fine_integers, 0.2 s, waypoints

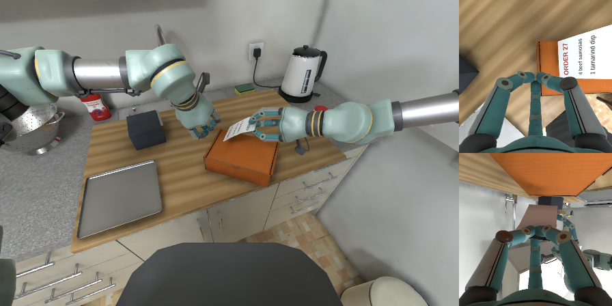R 527 -74 190, 48 78 -39, -68 62 39, 0, tips 0 -8 146, 6 3 146, -8 4 147. L 539 68 167, 42 -17 -89, 9 -97 23, 4, tips 0 10 146, 8 -5 147, -9 -5 146. Base. Head 0 47. Camera 106 -2 524, 68 0 -73, 0 -100 0
52733,-7359,19042,-5970,20133,9220,0,0,-796,14649,574,277,14630,-790,421,14718,53854,6776,16663,28643,1977,6178,403,0,1000,14640,840,-536,14679,-882,-488,14643,0,0,0,-6,8185

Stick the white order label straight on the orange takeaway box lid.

50658,-6955,17721,-5532,20200,8846,0,0,-304,14424,-83,-34,14256,-30,-21,14268,53791,6843,16696,28633,1976,6211,435,0,1038,14685,783,-584,14654,-923,-483,14638,-8,-7,-7,-30,8177
